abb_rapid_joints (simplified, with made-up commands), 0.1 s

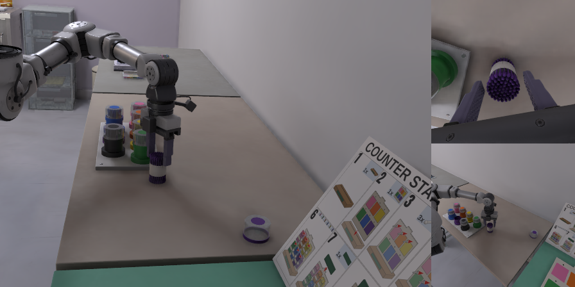R joints -55 104 86 126 76 85 87, 619 -61 70, 0 0 -100, 37 -93 0, 59. Torso joints 546. Base. Camera 311 -1130 544, 37 86 -36, 93 -37 8
MoveAbsJ [-55.4,104.0,85.8,126.2,76.3,84.9,87.4], v10, fine, tool0;
g_MoveTo 59.4;
Set_torso [546.2];
Set_base [0.0,0.0,0.0];

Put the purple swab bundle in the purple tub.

MoveAbsJ [-55.4,103.6,86.5,126.4,77.1,84.4,87.2], v60, fine, tool0;
